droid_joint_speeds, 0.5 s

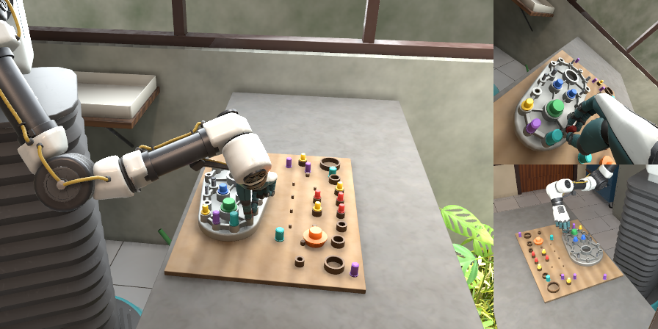R joints 17 27 90 61 -86 -59, 474 -291 72, 3 4 -100, 46 89 5, 8, tips 15 33 125, 24 58 126, 6 54 124, -10 43 56, -22 42 51. Torso joints 418. Base. Camera 205 -1111 687, 26 82 -50, 95 -30 0

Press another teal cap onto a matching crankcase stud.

[0.27, 0.01, -0.44, -0.07, 0.13, -0.01, 0.72, 0.000, -0.011, -0.001, 0.000, 0.015, -0.001, 0.000, 0.021, 0.001, 0.000, -0.002, 0.010, 0.000, -0.004, 0.012, 0.000, 0.000, 0.000, 0.000]
